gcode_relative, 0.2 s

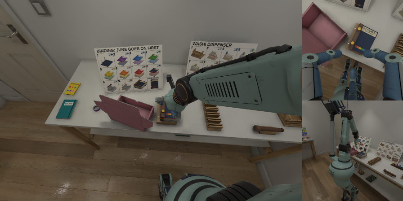R 349 122 228, 34 11 -93, -14 -98 -17, 59, tips 0 -38 139, 33 19 139, -32 19 139. Base. Head 0 56. Camera 43 210 726, 56 0 -83, -1 -100 0

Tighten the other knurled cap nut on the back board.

M2
